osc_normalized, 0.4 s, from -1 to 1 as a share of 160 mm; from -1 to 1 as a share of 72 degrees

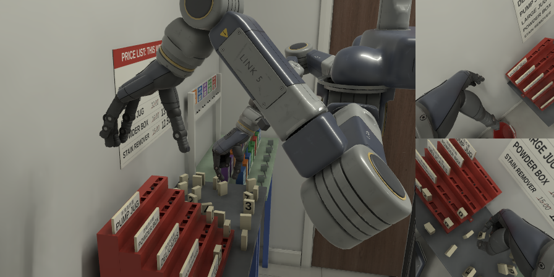R 417 -73 160, -4 -3 -100, 86 51 -5, 10, tips 15 28 125, 16 65 125, 7 42 71, -10 41 63, -22 40 57. L 373 416 412, 0 0 -100, -100 0 0, 96, tips 15 12 123, 21 -106 124, 4 -106 125, -13 -107 122, -28 -104 102. Base. Camera 44 961 610, 37 -88 -30, -92 -39 0

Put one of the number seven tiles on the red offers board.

[-0.067, -0.493, 0.001, -0.034, 0.043, 0.247, 0.79, 0.000, 0.000, 0.000, 0.000, 0.000, 0.000, -0.001, 0.008, 0.014, 0.000, -0.006, 0.010, 0.005, -0.001, 0.012, 0.001, 0.004, -0.002, 0.000, 0.000, 0.000, -1.00, 0.000, 0.000, 0.000, 0.000, 0.000, 0.000, 0.000, 0.000, 0.000, 0.000, 0.000, 0.000, 0.000, 0.000, 0.000, 0.000, 0.000, 0.000]
